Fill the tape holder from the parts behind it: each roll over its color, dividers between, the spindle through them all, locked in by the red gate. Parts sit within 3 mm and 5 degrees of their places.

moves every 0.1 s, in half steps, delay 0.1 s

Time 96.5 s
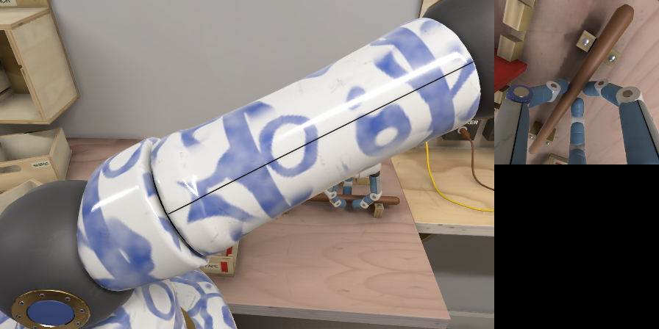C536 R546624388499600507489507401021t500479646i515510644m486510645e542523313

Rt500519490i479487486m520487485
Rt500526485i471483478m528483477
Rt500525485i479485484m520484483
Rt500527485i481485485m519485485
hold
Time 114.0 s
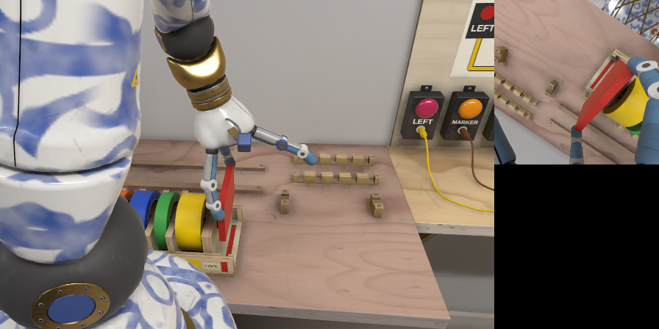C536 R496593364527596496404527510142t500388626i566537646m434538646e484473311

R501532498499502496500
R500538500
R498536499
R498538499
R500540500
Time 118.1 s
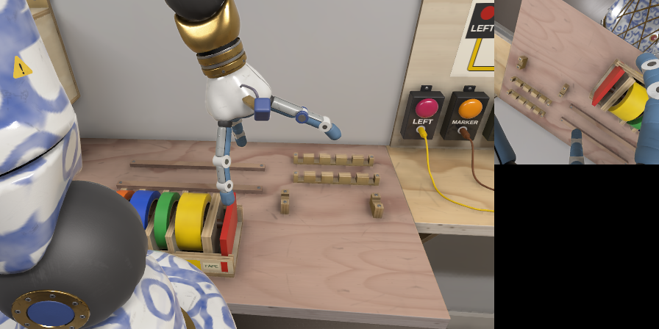C536 R502579359528596496405529511142t500388626i574542645m426543645e458470303

hold
hold
hold
hold
hold
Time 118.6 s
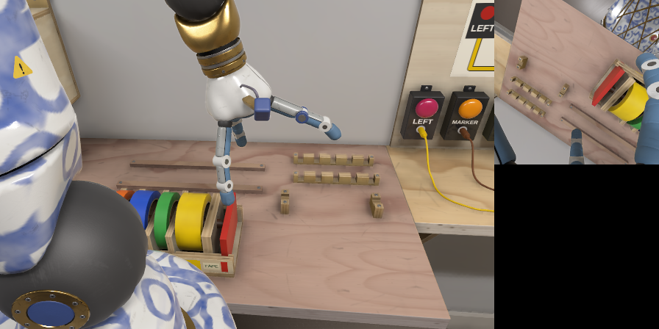C536 R502579359528596496405529511142t500388626i574542645m426543645e458470303

done
